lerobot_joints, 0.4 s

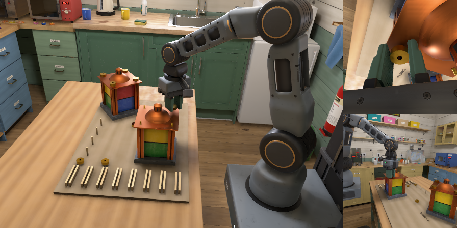R joints 38 10 113 0 57 -164, 365 -242 177, -1 0 -100, 81 58 0, 24. Torso joints 512. Base. Camera 363 598 649, 1 -86 -52, -100 -4 5
{"j1.pos": 38.4, "j2.pos": 9.7, "j3.pos": 113.4, "j4.pos": -0.1, "j5.pos": 57.3, "j6.pos": -163.8, "grip.pos": 25, "t1.pos": 511.8, "forward.pos": 0.0, "left.pos": 0.0, "turn_left.pos": 0.0}

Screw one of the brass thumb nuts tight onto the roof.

{"j1.pos": 38.5, "j2.pos": 9.6, "j3.pos": 113.5, "j4.pos": 0.1, "j5.pos": 57.1, "j6.pos": -133.3, "grip.pos": 0, "t1.pos": 511.8, "forward.pos": 0.0, "left.pos": 0.0, "turn_left.pos": 0.0}
